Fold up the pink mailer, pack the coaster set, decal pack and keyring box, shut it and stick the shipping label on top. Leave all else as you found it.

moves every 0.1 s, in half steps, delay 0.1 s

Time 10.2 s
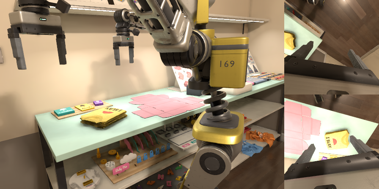C514 R477517493500600500449500414110e530474541 L429507387500600500449500414110e486457344

B500500420
L500500500 B500500421
B500500422
B500500425
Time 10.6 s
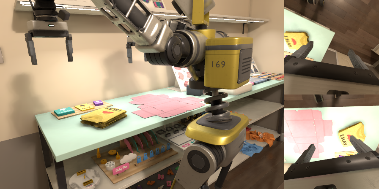C514 R494517512500600500429500429110e557474545 L421507422500600500430500429110e466457366

B500500429
R500500500 B500500433
B500500436
B500500441
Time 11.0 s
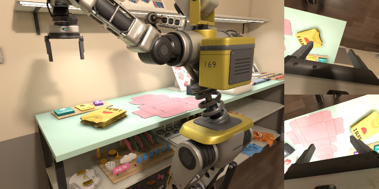C514 R513517524500600500415500447110e581474543 L421507453500600500416500446110e453457388

B500500446
B500500452
B500500457
L499500498 B500500463
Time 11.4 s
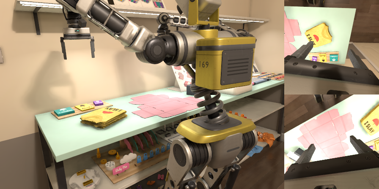C514 R529517531500600500408500462110e599474538 L426507477500600500408500462110e446457407

R497500499 B500500470
B500500477
B500500483
L499500498 B500500489
